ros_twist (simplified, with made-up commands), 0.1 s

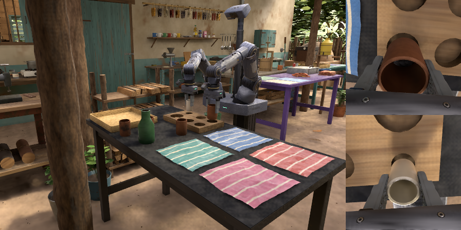R 571 94 98, 0 0 -100, 0 -100 0, 41. L 584 313 102, 0 0 -100, 0 -100 0, 59. Base. Camera 1643 1302 480, -59 -76 -27, -79 61 -1

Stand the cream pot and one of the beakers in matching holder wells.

right_twist: {linear: {x: 0.000, y: -0.004, z: -0.035}, angular: {x: 0.00, y: 0.00, z: 0.00}}
right_gripper: {position: 0.035}
left_twist: {linear: {x: 0.005, y: 0.003, z: -0.034}, angular: {x: 0.00, y: 0.00, z: 0.00}}
left_gripper: {position: 0.053}
cmd_vel: {linear: {x: 0.000, y: 0.000}, angular: {z: 0.00}}
